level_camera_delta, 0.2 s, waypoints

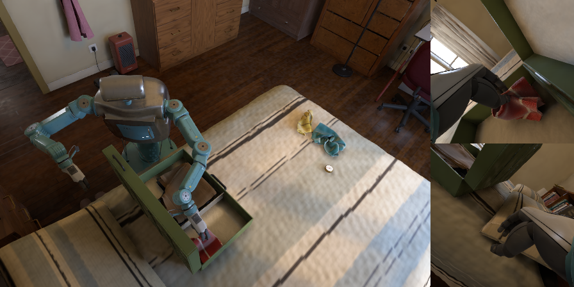R -579 1282 685, 10 99 -10, 70 -14 -70, 33, tips 15 22 125, 21 71 126, 4 71 126. L 33 1290 437, 23 94 -24, -65 33 68, 4, tips 15 -38 124, 21 -57 126, 4 -59 125. Base. Camera 1409, 6 79 61, 100 -7 0

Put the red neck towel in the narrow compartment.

R500500500500500500501t500500500i500500500m500500500 L497504503502500502496t503485494i499513495m500504498 B500500500
